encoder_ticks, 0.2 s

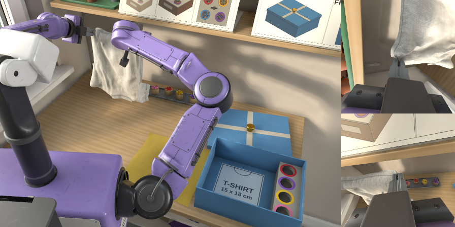R joints 132 33 72 93 -90 -81 99, 659 -145 339, 88 -10 -46, -15 -98 -8, 3. L joints 150 2 21 73 -8 -20 -84, 729 74 324, 83 -30 -47, -45 14 -88, 4. Torso joints 567. Base. Camera -363 -311 841, 77 4 -64, 7 -100 1
3549,2429,2869,3103,1024,1129,3177,3,3750,2073,2292,2881,1958,1822,1096,4,567,0,0,2048

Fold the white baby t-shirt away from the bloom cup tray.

3551,2434,2863,3125,1032,1123,3193,5,3762,2076,2286,2917,1951,1845,1094,6,567,0,0,2048
